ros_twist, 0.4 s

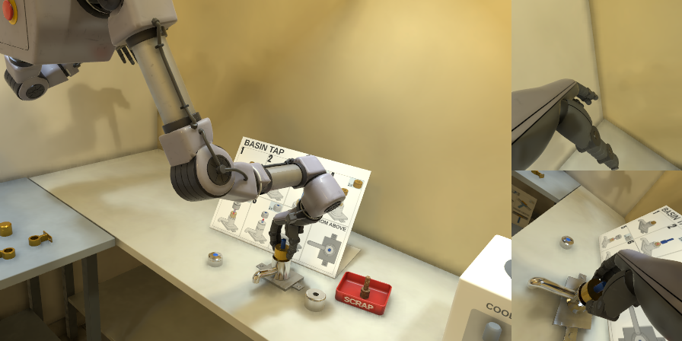R 391 -355 80, -1 -1 -100, 28 96 -1, 31, tips 14 23 124, 23 70 125, 5 68 125, -11 40 60, -27 38 54. L 536 446 426, 46 -18 -87, -52 -85 -10, 96, tips 15 12 123, 26 -105 124, 5 -106 125, -16 -106 122, -40 -102 103. Base. Camera -436 -921 671, 72 59 -36, 66 -75 8

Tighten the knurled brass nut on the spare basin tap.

right_twist: {linear: {x: 0.000, y: 0.000, z: 0.000}, angular: {x: -0.01, y: 0.00, z: -2.03}}
right_gripper: {position: 0.016}
right_thumb: {thumb_x: 0.001, thumb_y: 0.004, thumb_z: -0.004}
right_index: {index_x: -0.001, index_y: -0.003, index_z: -0.001}
right_middle: {middle_x: 0.000, middle_y: 0.000, middle_z: 0.000}
right_ring: {ring_x: 0.000, ring_y: 0.003, ring_z: -0.007}
right_little: {little_x: -0.001, little_y: 0.003, little_z: -0.006}
left_twist: {linear: {x: 0.000, y: 0.000, z: 0.000}, angular: {x: 0.00, y: 0.00, z: 0.00}}
left_gripper: {position: 0.096}
left_thumb: {thumb_x: 0.000, thumb_y: 0.000, thumb_z: 0.000}
left_index: {index_x: 0.000, index_y: 0.000, index_z: 0.000}
left_middle: {middle_x: 0.000, middle_y: 0.000, middle_z: 0.000}
left_ring: {ring_x: 0.000, ring_y: 0.000, ring_z: 0.000}
left_little: {little_x: 0.000, little_y: 0.000, little_z: 0.000}
cmd_vel: {linear: {x: 0.000, y: 0.000}, angular: {z: 0.000}}
